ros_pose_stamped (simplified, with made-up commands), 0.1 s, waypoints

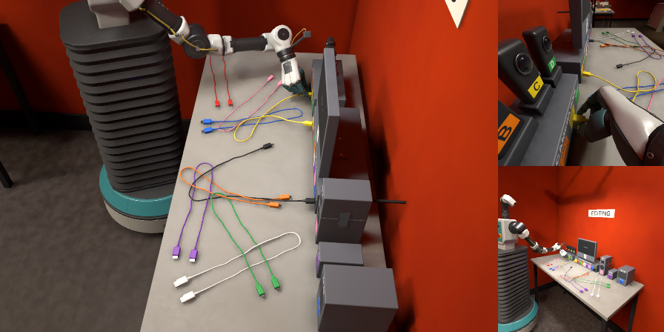R 598 -385 38, 54 -25 -80, -50 -87 -6, 3, tips 9 35 123, 15 61 127, 7 45 63, -10 43 56, -22 42 51. Base. Camera 15 -1612 1089, 19 65 -73, 96 -28 0
pose: {position: {x: 0.5976, y: -0.3851, z: 0.0383}, orientation: {x: 0.915, y: -0.253, z: 0.309, w: 0.051}}
gripper: {position: 0.0030}
thumb: {thumb_x: 0.0093, thumb_y: 0.0350, thumb_z: 0.1229}
index: {index_x: 0.0153, index_y: 0.0615, index_z: 0.1266}
middle: {middle_x: 0.0066, middle_y: 0.0446, middle_z: 0.0632}
ring: {ring_x: -0.0098, ring_y: 0.0425, ring_z: 0.0559}
little: {little_x: -0.0221, little_y: 0.0420, little_z: 0.0508}
base: {forward: 0.0000, left: 0.0000, turn_left: 0.000}

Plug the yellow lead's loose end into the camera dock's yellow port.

pose: {position: {x: 0.5957, y: -0.3845, z: 0.0383}, orientation: {x: 0.915, y: -0.252, z: 0.310, w: 0.050}}
gripper: {position: 0.0154}
thumb: {thumb_x: 0.0136, thumb_y: 0.0261, thumb_z: 0.1238}
index: {index_x: 0.0154, index_y: 0.0695, index_z: 0.1245}
middle: {middle_x: 0.0066, middle_y: 0.0436, middle_z: 0.0682}
ring: {ring_x: -0.0098, ring_y: 0.0395, ring_z: 0.0589}
little: {little_x: -0.0211, little_y: 0.0390, little_z: 0.0538}
base: {forward: -0.0001, left: 0.0000, turn_left: 0.000}
